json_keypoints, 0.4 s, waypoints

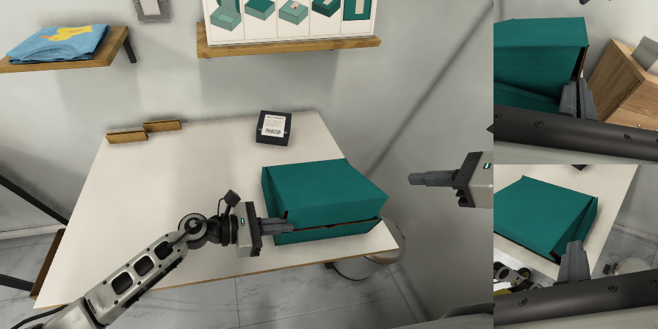R 330 -408 981, 57 40 -72, 58 -81 0, 0. L 306 -131 885, -1 -99 -14, -99 -1 14, 2. Base. Head -8 50. Camera 116 -11 1347, 64 -9 -77, -14 -99 0
{"right": {"points": [261.8, -457.0, 1066.8, 323.9, -400.3, 980.6, 335.5, -416.6, 980.6]}, "left": {"points": [306.9, -12.3, 901.7, 294.6, -131.3, 886.9, 316.5, -131.1, 883.7]}, "base": [0.0, 0.0, 0.000], "head": [-0.139, 0.874]}

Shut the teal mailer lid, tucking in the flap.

{"right": {"points": [262.0, -457.2, 1066.5, 323.8, -400.0, 980.3, 336.1, -417.2, 980.3]}, "left": {"points": [305.9, -12.4, 894.5, 293.6, -131.3, 878.6, 316.7, -131.1, 876.1]}}
